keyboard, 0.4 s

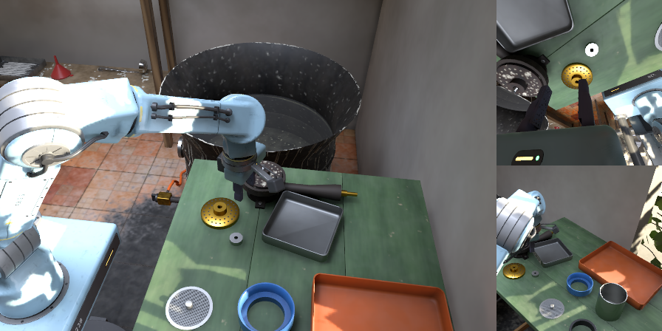R -17 634 612, 0 100 0, -48 0 -88, 44. Camera 759, 0 67 74, 100 0 0

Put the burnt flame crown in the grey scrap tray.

> d32 f3 w82
